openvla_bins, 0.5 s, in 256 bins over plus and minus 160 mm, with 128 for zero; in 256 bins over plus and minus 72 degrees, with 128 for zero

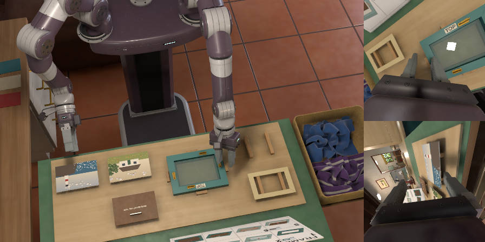R -392 97 1582, 18 98 -7, -8 8 99, 94. L 154 140 1561, 8 82 56, -86 -23 46, 36. Base. Camera 1509, -1 -51 -86

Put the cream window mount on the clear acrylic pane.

128 128 128 128 128 128 255 173 141 125 118 90 100 98 128 128 128
